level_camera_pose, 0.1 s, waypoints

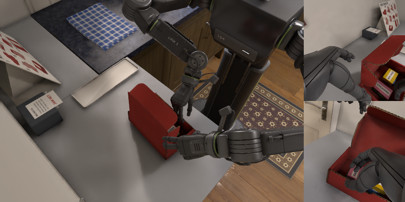R 137 752 461, 16 92 -37, -73 -14 -67, 26, tips 13 20 104, 20 59 105, 5 58 105, -8 34 53, -18 34 48. L 101 634 319, -13 80 58, 96 -4 26, 81, tips 12 10 103, 20 -89 104, 5 -90 105, -8 -34 55, -18 -33 50. Base. Camera 841, 2 82 57, 100 -2 0
R534688365516592463427486433026t500500500i500500500m500500500r500500500l500500500 L525659330487580558596496526081t500500500i500500500m500500500r500500500l500500500 B500500500

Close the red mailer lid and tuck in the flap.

R520684380526590464440485421040t500493500i500506500m500507500r500500501l500500501 L514650344501591540596487526081i500500501r500500499l500500499
